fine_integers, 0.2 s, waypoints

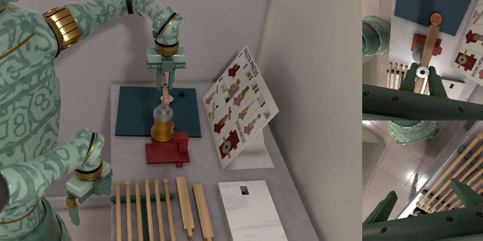R 349 15 149, 0 0 -100, 0 100 0, 110. L 300 410 291, 0 1 -100, 77 64 1, 23. Base. Camera 883 -502 1039, -38 67 -63, 84 54 7
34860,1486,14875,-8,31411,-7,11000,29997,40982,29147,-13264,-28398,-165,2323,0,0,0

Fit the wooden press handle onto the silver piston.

34850,1481,14869,-4,31409,0,11000,30084,41001,29049,-13169,-28493,-133,0,0,6,0
